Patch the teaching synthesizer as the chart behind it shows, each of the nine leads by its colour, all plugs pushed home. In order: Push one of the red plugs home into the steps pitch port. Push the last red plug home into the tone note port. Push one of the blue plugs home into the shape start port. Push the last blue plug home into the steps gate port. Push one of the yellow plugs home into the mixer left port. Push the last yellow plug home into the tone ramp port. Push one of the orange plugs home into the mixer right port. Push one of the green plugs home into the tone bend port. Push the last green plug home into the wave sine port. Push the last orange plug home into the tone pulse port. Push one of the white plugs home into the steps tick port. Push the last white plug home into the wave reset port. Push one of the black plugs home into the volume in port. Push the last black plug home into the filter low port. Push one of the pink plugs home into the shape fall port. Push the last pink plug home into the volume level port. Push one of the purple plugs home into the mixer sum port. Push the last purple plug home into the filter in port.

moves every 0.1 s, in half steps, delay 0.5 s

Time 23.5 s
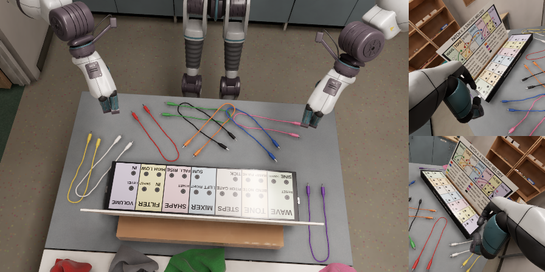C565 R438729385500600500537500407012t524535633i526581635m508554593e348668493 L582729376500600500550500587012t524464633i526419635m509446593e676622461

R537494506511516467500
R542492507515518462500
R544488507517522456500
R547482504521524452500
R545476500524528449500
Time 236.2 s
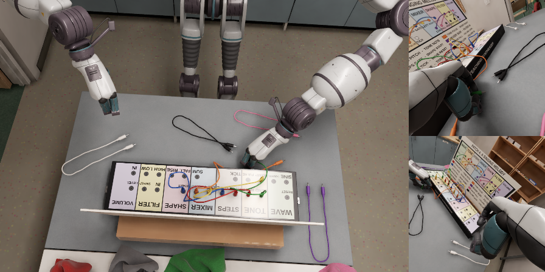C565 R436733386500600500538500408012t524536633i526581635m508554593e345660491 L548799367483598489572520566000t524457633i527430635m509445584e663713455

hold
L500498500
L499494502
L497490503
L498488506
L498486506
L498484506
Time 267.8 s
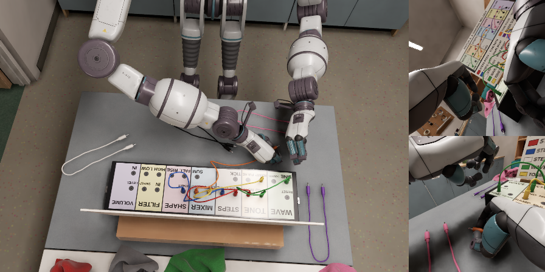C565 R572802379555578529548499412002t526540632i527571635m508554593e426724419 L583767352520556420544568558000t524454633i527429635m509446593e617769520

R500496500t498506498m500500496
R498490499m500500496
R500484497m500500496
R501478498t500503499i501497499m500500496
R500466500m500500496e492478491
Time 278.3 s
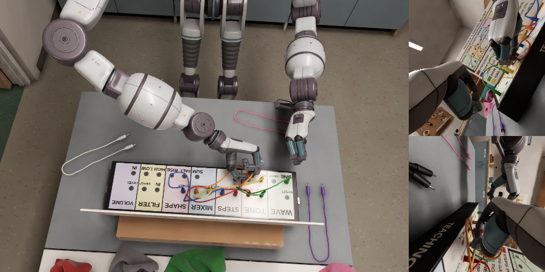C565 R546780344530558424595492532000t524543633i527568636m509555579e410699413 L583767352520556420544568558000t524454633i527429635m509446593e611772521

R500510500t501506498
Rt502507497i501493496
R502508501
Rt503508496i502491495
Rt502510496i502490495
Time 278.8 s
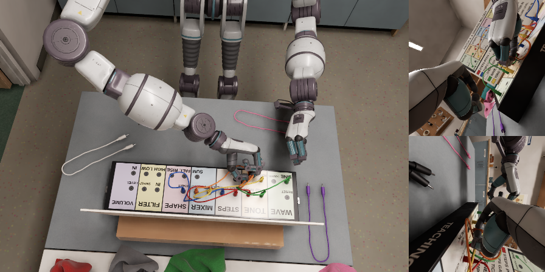C565 R546780343530558424595492532000t524543633i527568636m509555579e410699413 L583767352520556420544568558000t524454633i527429635m509446593e612772520

R500504503
R500498503
R497494503i502489494
R496496505
R493504505t501507497i502492496
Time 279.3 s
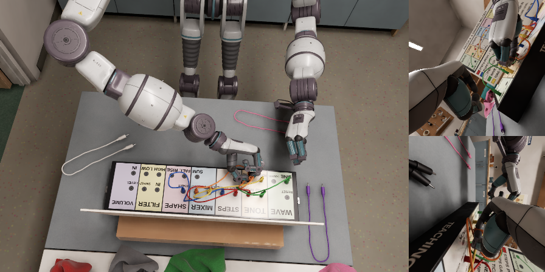C565 R546781343530558424595492532000t524543633i527568636m509555579e410700413 L583767352520556420544568558000t524454633i527429635m509446593e611772520

R496510505t501505498i501495497
R499512502
Rt501506497i501494496
Rt502507497i502492496
Ri502491495
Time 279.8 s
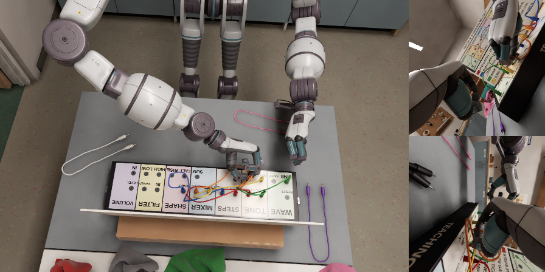C565 R546780344530558424595492532000t524543633i527568636m509555579e410699413 L583767352520556420544568558000t524454633i527429635m509446593e612772520

Rt502508497i501490495
Rt502510496i501489494
R500498497t503510496
R500494497
R500496494t503508496i502491494
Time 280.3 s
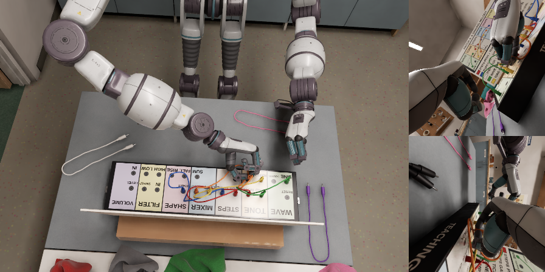C565 R545781344530558424595492532000t523543633i528568636m509555579e409700414 L583767352520556420544568558000t524454633i527429635m509446593e612772520

R500504494t501506498i501494496
R501510496t501505498i501495497
R501512498i501494497
Rt501506498
Rt502507497i502492496
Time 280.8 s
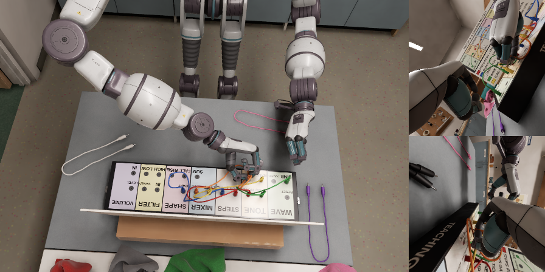C565 R545780344530558424595492532000t524543633i527568636m509555579e409700414 L583767352520556420544568558000t524454633i527429635m509446593e611772520

Rt502508497i502491495
R499506502t502509496i502490494
Rt503510496i502489494
R499500502
R500488500
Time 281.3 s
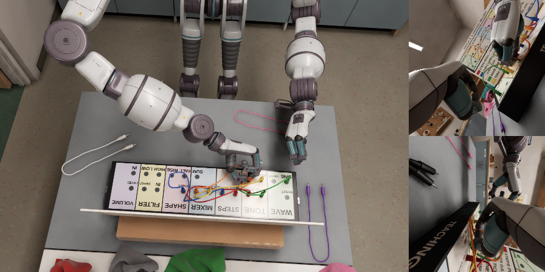C565 R545782343530558424595492532000t523543633i527568636m509555579e410701414 L583767352520556420544568558000t524454633i527429635m509446593e612772520

R500478500
R501468498t501508497i500492496
R500476500t501505498i500494497
R500488500
hold
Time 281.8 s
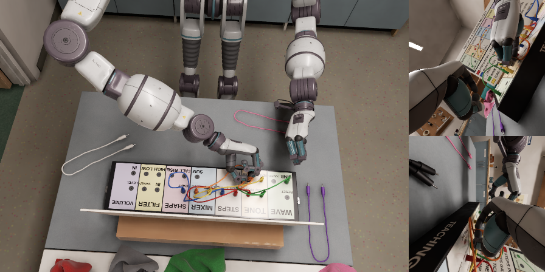C565 R545781343530558424595492532000t524544633i529568636m509555579e410700414 L583767352520556420544568558000t524454633i527429635m509446593e611772521

hold
hold
R500494506502500501500
R498484511506498502500
R494470519512498505500
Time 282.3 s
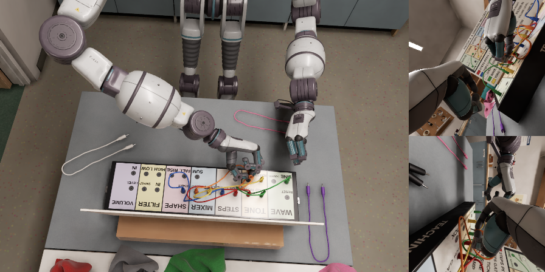C565 R545776343530558424595492532000t523543634i528567636m509555579e409695413 L583767352520556420544568558000t524454633i527429635m509446593e612772520

R492462527517498507500t501506497
R490460536525498508500
R488466540528498511500t501507497i500493496
R486472546532498512500t502508496i501492495
R485478551535498515500t502509496i502491495
R483486552536498516500t502510495i502490494
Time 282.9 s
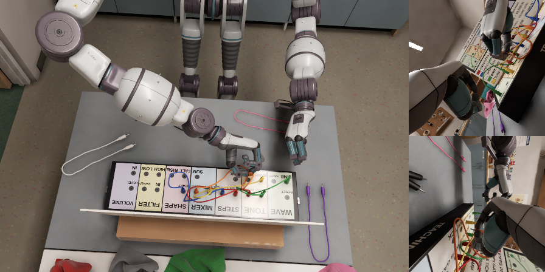C565 R545773345530561427594492532000t523543634i528567636m509555579e409688410 L583767352520556419544568558000t524454633i527429635m509446593e611772520

R483492552539498516500t502511495i502489494
R482496554539498516500
R482496554539498516500
R484496555536498516500e581418499
R483498552536498516500e574436501
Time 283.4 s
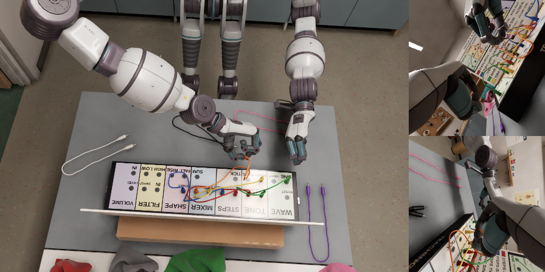C565 R541765357524579444594493532000t524543634i528567636m509555579e415655404 L583767352520556419544568558000t524454633i527429635m509446593e611772521

R483500552536498516500e565454499
R485506551535498515500e546478496
R486512543532498512500e529498494
R487514536529498512500e519510493
R487526536526500512500e515526489
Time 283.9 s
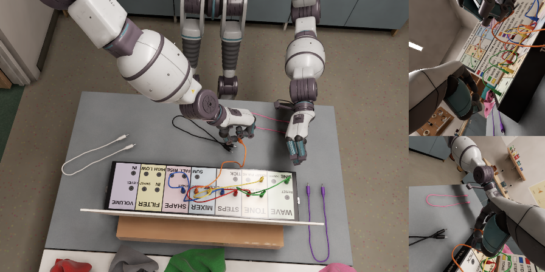C565 R535764374512596476595496532000t524543634i529566636m509555579e436626402 L583767352520556419544568558000t524454633i527429635m509446593e611772520

R488534538525500511500t501509496i499493496e512536486
R491540532522500509500t501508496i499494496e509542487
R491548529520498507500t501506497i500495497e508552485
R492556525517498507500e499564486
R491562522515500508500e492576488
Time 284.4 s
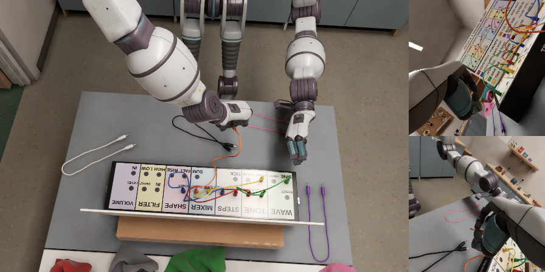C565 R530767387501600504595498532000t524543634i529566636m509555579e443626401 L583767352520556420544568558000t524454633i527429635m509446593e611772521

R493568520513500506500e487584491
R493568520512500505500e485586492
R494556516510500504500t502507497i501493496e488570495
R496536510506500502500i501494496e493546499
R500522503t501506498e494528500
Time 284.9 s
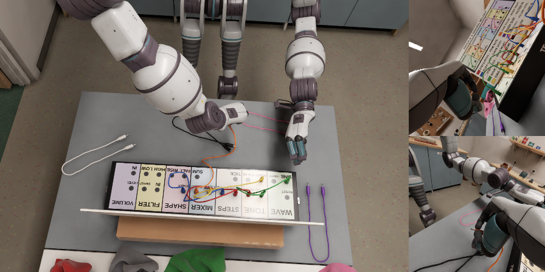C565 R527778395494598521594499533000t523543634i528567637m509555579e444637398 L583767352520556420544568558000t524454633i527429635m509446593e611772520

R499524502i501494497e492530501
R499532502e489542501
R500532497t501506497e486544504
R500530500e488540505
R500524503e489532504
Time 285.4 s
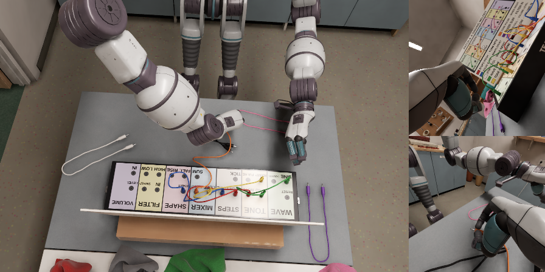C565 R526792400489595531594500533000t523543634i527567637m509555579e441656396 L583767352520556420544568558000t524454633i527429635m509446593e611772520

R500510500
hold
Rt501507497i501493496
hold
Rt501506497i501494496
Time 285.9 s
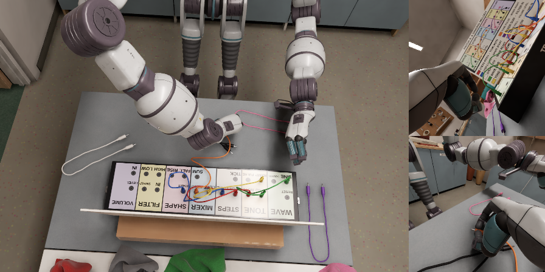C565 R526801400489594531594500533000t523543634i527567637m509555579e438667397 L583767352520556420544568558000t524454633i527429635m509446593e611772520

Rt500502499i500498499
Rt500499500i500501500
hold
Rt500499500i500501500
Rt500498500i500501500
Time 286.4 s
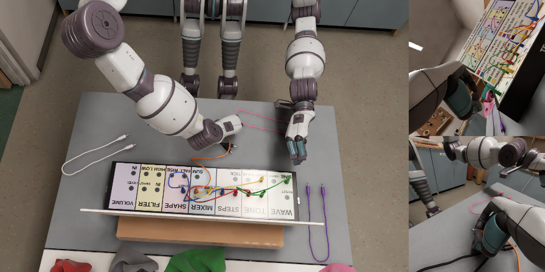C565 R526801400489595531594500533000t523543634i527567637m509555579e438668397 L583767352520556420544568558000t524454633i527429635m509446593e611772521

Rt500496500i499503500
Rt501492501i499509500m500499504
Rt501491500i499514499m500499508
Rt501494500i499510499m500498509
Rt500498500i499504500m499500508
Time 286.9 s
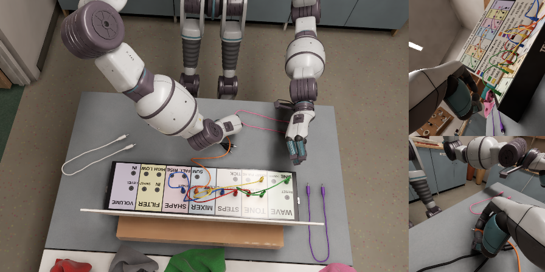C565 R526801400489595531594500533000t523542633i527569636m509555579e438668397 L583767352520556420544568558000t524454633i527429635m509446593e611772521

Rt500501500m499500506
Rt500502500i500499500m500501504
Rt500503500
Rt500502500
hold
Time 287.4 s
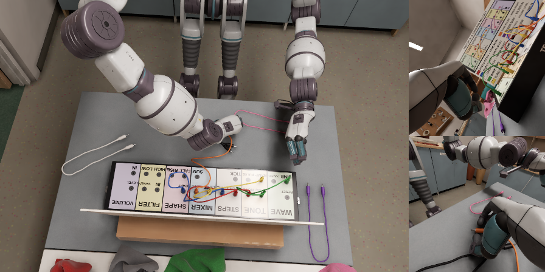C565 R526801400489595531594500533015t524532633i526582635m509553589e438668397 L583767352520556420544568558000t524454633i527429635m509446593e611772520

hold
R500492500
R500482500e487494502
R500476500e482494505
R500472503e480492504
R500458500e472488507
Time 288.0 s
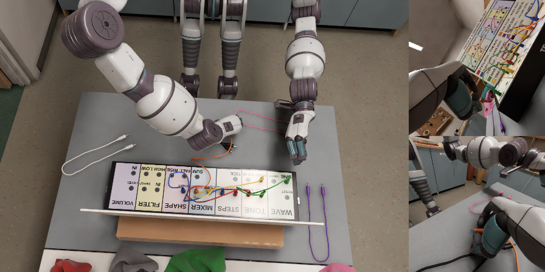C565 R526801400489595531594500533013t524535633i526581636m509554593e438668397 L583767352520556420544568558000t524454633i527429635m509446593e611772520

R500450500e462490509
R501452498e465492509
R500466500e478494507
R500482500e490494502
hold
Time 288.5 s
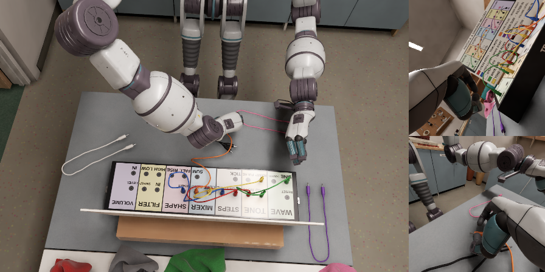C565 R525794400489595531594500533013t524535633i526581636m509554593e433665398 L583767352520556420544568558000t524454633i527429635m509446593e611772521

hold
hold
hold
hold
R503502497504498501500 L494502498
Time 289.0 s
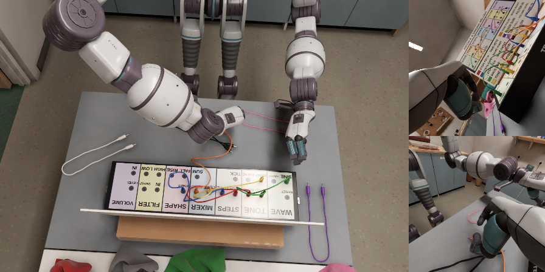C565 R526787400489595531594500533012t524535633i526581636m509554593e427663399 L583767352520556420544568558000t524454633i527429635m509446593e611772521

R505504491509494502500 L487504497499500502500
R512510484514488505500 L477508493
R518514476517484507500 L470510492499500502500
R524518470523480510500e573568490 L473508492497500500500
R525520466525476511500e578592496 L483504495
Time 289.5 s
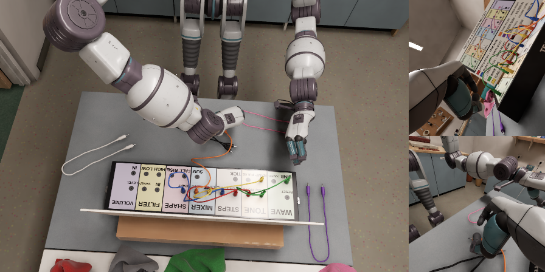C565 R526787400489594532594500533012t524535633i526581636m509554593e428664399 L583767352520556419544568558000t524454633i527429635m509446593e611772520

R524522470523478513500e582594500
R521518476521480513500e582578503 L498498499
R515512483515486510500e564556506
R509508489509490508500e543536506
Re521516503
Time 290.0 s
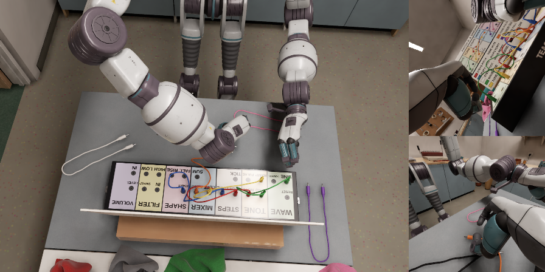C565 R530790394477586545588498548012t524535633i526581636m509554593e443679397 L577769350520555419544569557000t524454633i527429635m509446593e604774519

hold
hold
hold
R498506509 L500502500
R491512516500498500500
